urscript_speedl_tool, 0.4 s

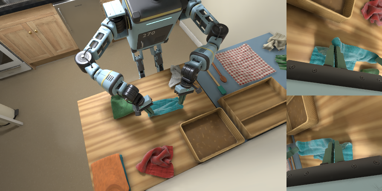R 11 780 296, 52 83 -21, -84 44 -33, 5. L 197 781 362, -12 88 -46, -88 -31 -36, 5. Base. Camera 1704, -4 88 47, 100 5 0

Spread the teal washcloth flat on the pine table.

speedl(in_tool([0.029, 0.050, 0.126, 0.00, -0.11, 0.01]), a=5) # right
rq_move(242) # right
speedl(in_tool([0.032, -0.037, 0.133, 0.00, -0.13, 0.00]), a=5) # left
rq_move(240) # left
set_base([0.000, 0.000, 0.000])
